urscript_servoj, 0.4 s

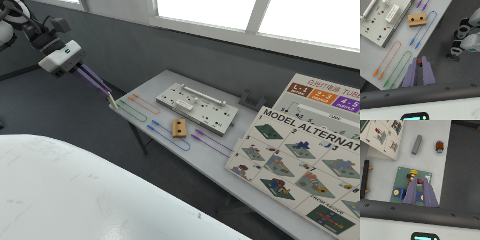R joints 114 91 -98 78 -123 99 79, 331 -764 266, -5 -49 -87, -99 14 -3, 15. L joints 110 98 -91 102 -68 94 -53, 364 453 263, 20 -37 -91, -88 -47 0, 13. Torso joints 385. Base. Head 25 50. Camera 140 32 550, 58 27 -77, 42 -91 0
servoj([1.9911, 1.5848, -1.7171, 1.3597, -2.1524, 1.7339, 1.3705]) # right
rq_move(225) # right
servoj([1.9141, 1.7096, -1.5885, 1.7818, -1.1810, 1.6466, -0.9288]) # left
rq_move(229) # left
set_torso([0.385])
set_base([0.000, 0.000, 0.0000])
set_head([0.4359, 0.8718])

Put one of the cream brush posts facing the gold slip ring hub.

servoj([1.9438, 1.5271, -1.7316, 1.1518, -2.1344, 1.6602, 1.3247]) # right
rq_move(255) # right
servoj([1.9143, 1.7096, -1.5881, 1.7819, -1.1812, 1.6475, -0.9285]) # left
rq_move(255) # left
